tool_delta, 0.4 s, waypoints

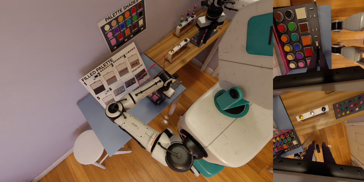R 325 626 609, 0 100 0, 97 0 23, 30. L 73 831 335, 0 100 0, 69 0 -72, 9. Base. Camera 857, -12 90 43, 99 13 0

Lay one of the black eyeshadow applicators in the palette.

L500500500500500500515 B500500500
